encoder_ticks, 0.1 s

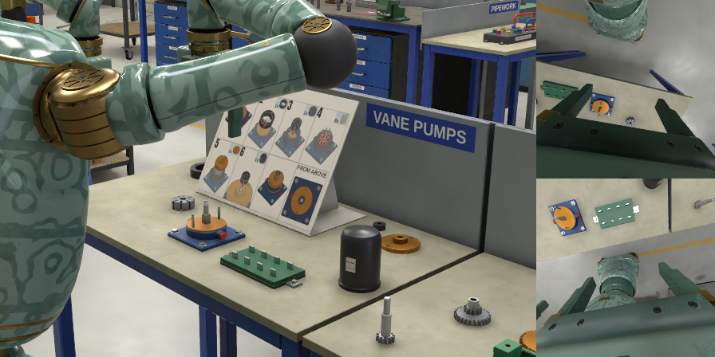R joints 123 45 -80 130 -108 122 -134, 379 -160 308, 0 0 -100, 0 -100 0, 110. L joints 131 39 -92 141 145 -101 132, 324 126 269, 0 0 -100, 0 100 0, 110. Torso joints 194. Base. Camera -479 -1205 659, 65 69 -31, 73 -69 0
3451,2558,1133,3526,823,3434,523,110,3538,2489,1005,3651,3699,899,3548,110,194,0,0,2048

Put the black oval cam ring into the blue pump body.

3451,2557,1131,3524,822,3434,523,110,3537,2491,1004,3650,3699,898,3545,110,194,11,16,2033
